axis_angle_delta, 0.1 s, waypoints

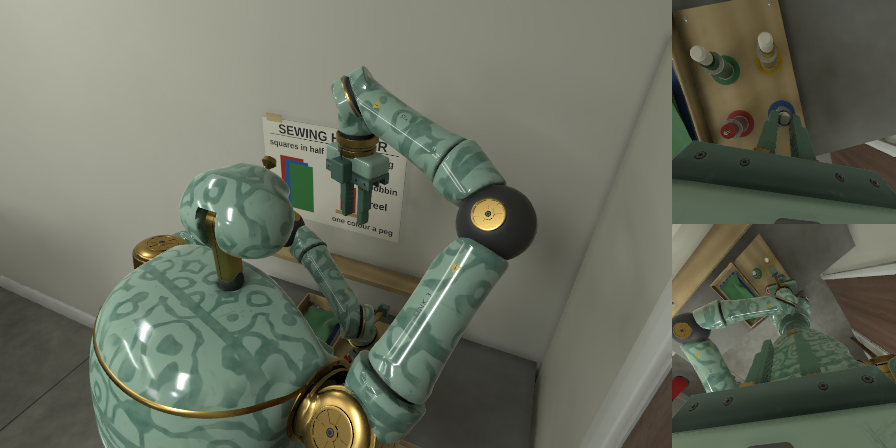R 314 -18 1354, 0 0 -100, -13 -99 0, 30. L 396 -35 887, 35 -4 -93, -14 -99 -1, 17. Base. Camera -196 -446 1749, 62 58 -53, 68 -73 1

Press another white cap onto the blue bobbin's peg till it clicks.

right position: 0.2 -0.1 0.0; rotation: 0.02 -0.20 -0.98 0.9
left position: 0.0 0.1 0.0; rotation: 0.21 0.96 0.17 0.8; gripper: 1.0
base: 0.0 0.0 0.0
